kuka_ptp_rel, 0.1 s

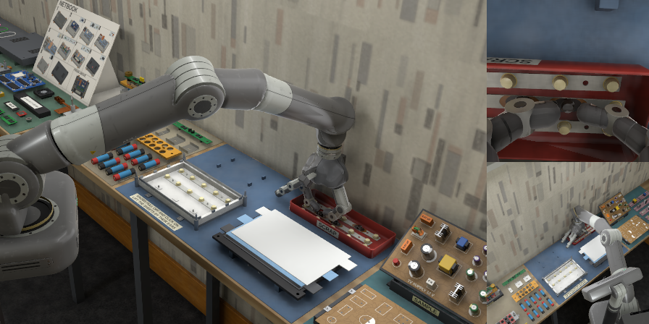R joints 4 62 24 59 -45 75 -119, 769 101 10, 0 0 -100, -47 88 0, 16, tips 0 -20 157, 30 125 157, 0 19 160, -30 125 157. Torso joints 694. Base. Camera 222 -1080 899, 23 83 -50, 97 -25 3

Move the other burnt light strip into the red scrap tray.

PTP_REL {A1 0.04, A2 -0.35, A3 0.03, A4 0.21, A5 0.03, A6 0.16, A7 -0.04}
GRIP(16.5)
